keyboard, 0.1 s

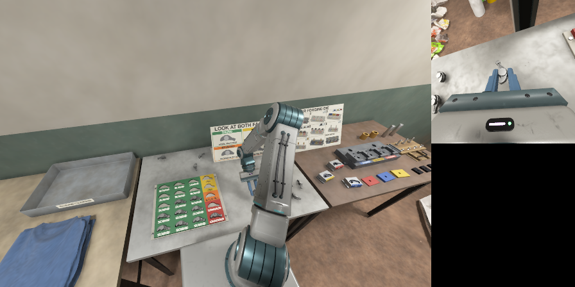R 208 738 408, 23 70 -67, -97 19 -13, 20. Base. Camera 788, 0 68 73, 100 0 0

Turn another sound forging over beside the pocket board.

> a3 r2 w3 i3 e1 l3 x2
